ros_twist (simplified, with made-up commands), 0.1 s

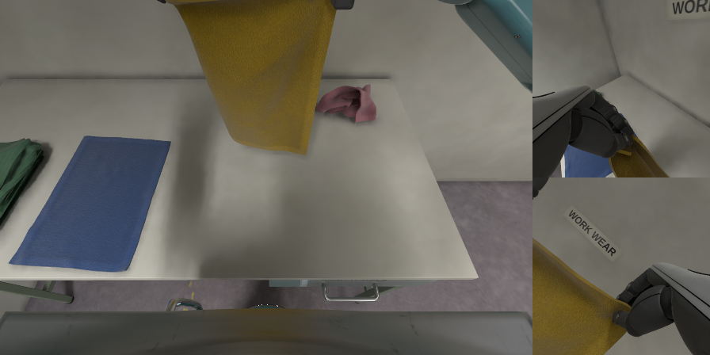R 562 -90 1268, 56 16 -81, 78 22 58, 0, tips 12 45 122, 20 54 125, 4 57 125. L 559 150 1266, 42 -8 -90, -17 -99 0, 0, tips 13 -44 123, 21 -51 124, 3 -55 126. Base. Head 0 57. Camera 114 0 1424, 54 0 -84, 0 -100 0

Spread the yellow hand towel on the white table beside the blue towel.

right_twist: {linear: {x: 0.119, y: 0.068, z: -0.013}, angular: {x: 0.00, y: 0.00, z: 0.00}}
right_gripper: {position: 0.000}
right_thumb: {thumb_x: 0.000, thumb_y: 0.000, thumb_z: 0.000}
right_index: {index_x: 0.000, index_y: 0.000, index_z: 0.000}
right_middle: {middle_x: 0.000, middle_y: 0.000, middle_z: 0.000}
left_twist: {linear: {x: 0.126, y: 0.069, z: -0.016}, angular: {x: -0.02, y: -0.16, z: -0.01}}
left_gripper: {position: 0.000}
left_thumb: {thumb_x: 0.000, thumb_y: 0.000, thumb_z: 0.000}
left_index: {index_x: 0.000, index_y: 0.000, index_z: 0.000}
left_middle: {middle_x: 0.000, middle_y: 0.000, middle_z: 0.000}
cmd_vel: {linear: {x: 0.000, y: 0.000}, angular: {z: 0.00}}
head: {pan: 0.00, tilt: 0.00}
